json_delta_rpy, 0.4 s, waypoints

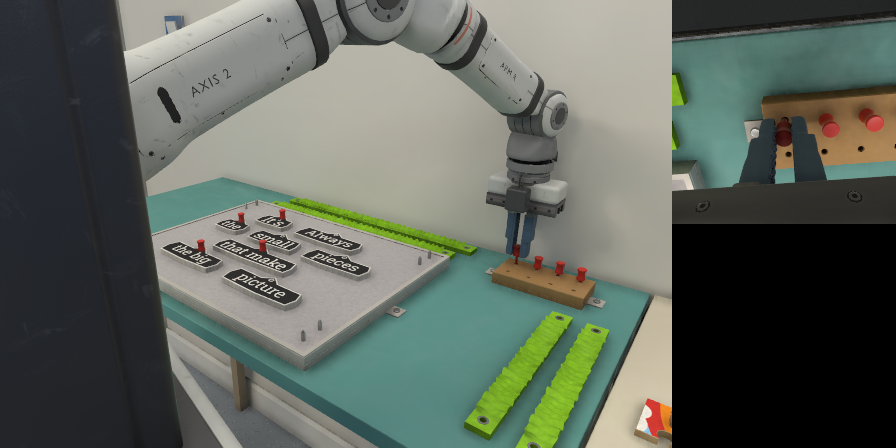R 36 -705 849, 0 0 -100, -97 -24 0, 12. Base. Camera -386 -16 1183, 75 -55 -36, -59 -81 0

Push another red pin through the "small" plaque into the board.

{"arm": {"position": {"x": 40.7, "y": 33.1, "z": 40.7}, "grip": 0.00}, "base": {"forward": 0.1, "left": 0.0, "turn_left": 0.0}}
